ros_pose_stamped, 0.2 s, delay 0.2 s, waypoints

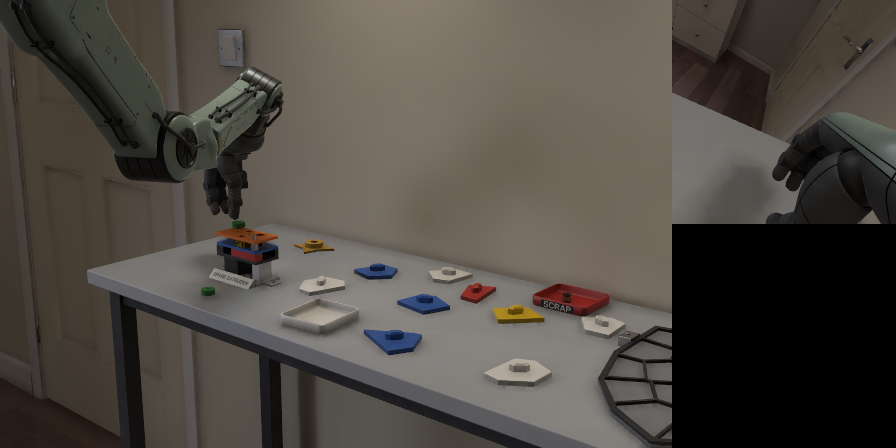R 670 369 113, 0 0 -100, 29 96 0, 34, tips 15 31 148, 31 84 150, 8 84 150, -14 48 79. Camera -400 -961 499, 70 68 -24, 69 -72 -1
pose: {position: {x: 0.6702, y: 0.3692, z: 0.1133}, orientation: {x: 0.146, y: 0.989, z: 0.000, w: 0.000}}
gripper: {position: 0.0339}
thumb: {thumb_x: 0.0155, thumb_y: 0.0307, thumb_z: 0.1482}
index: {index_x: 0.0307, index_y: 0.0839, index_z: 0.1499}
middle: {middle_x: 0.0082, middle_y: 0.0835, middle_z: 0.1496}
ring: {ring_x: -0.0137, ring_y: 0.0481, ring_z: 0.0795}

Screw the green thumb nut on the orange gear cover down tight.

pose: {position: {x: 0.6404, y: 0.3397, z: 0.1051}, orientation: {x: 0.150, y: 0.989, z: 0.001, w: 0.001}}
gripper: {position: 0.0360}
thumb: {thumb_x: 0.0187, thumb_y: 0.0287, thumb_z: 0.1489}
index: {index_x: 0.0313, index_y: 0.0844, index_z: 0.1498}
middle: {middle_x: 0.0082, middle_y: 0.0834, middle_z: 0.1496}
ring: {ring_x: -0.0139, ring_y: 0.0481, ring_z: 0.0787}
